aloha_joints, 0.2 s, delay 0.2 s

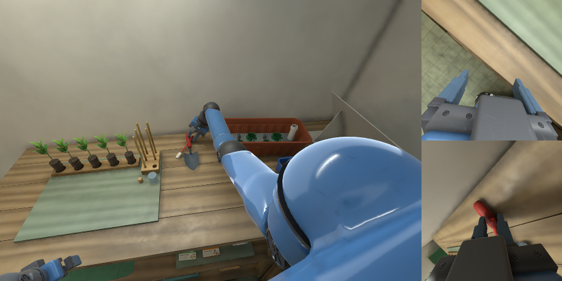R joints 26 56 35 26 -77 31, 741 -437 38, 40 28 -87, -76 -42 -49, 24. L joints 1 0 133 1 -108 -1, 469 221 63, 42 0 -91, 0 -100 0, 94. Torso joints 577. Base. Camera 96 -52 708, 57 -46 -68, -62 -78 0
[0.020, -0.005, 2.320, 0.011, -1.877, -0.017, 1.00, 0.462, 0.970, 0.613, 0.462, -1.345, 0.541, 0.26, 0.577, 0.000, 0.000, 0.000]

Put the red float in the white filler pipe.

[0.021, -0.004, 2.320, 0.011, -1.876, -0.017, 1.00, 0.466, 0.965, 0.618, 0.471, -1.346, 0.538, 0.00, 0.577, 0.000, 0.000, 0.000]
